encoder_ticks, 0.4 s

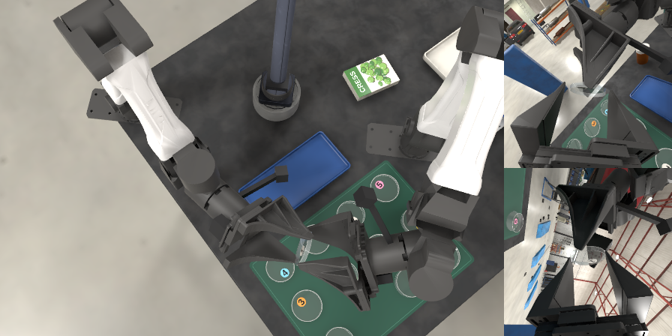R joints 46 6 144 -67 81 57, 338 72 188, 58 81 12, -52 25 82, 57. L joints 9 -10 135 8 33 101, 340 85 191, 26 -89 -37, -79 2 -61, 75. Camera 472 20 974, -30 -5 -95, -14 99 -1
2566,2119,3686,1281,2971,2694,57,2155,1935,3580,2139,2422,3202,75

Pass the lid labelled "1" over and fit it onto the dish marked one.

2566,2118,3686,1292,2967,2688,55,2100,1958,3546,2256,2398,3078,75
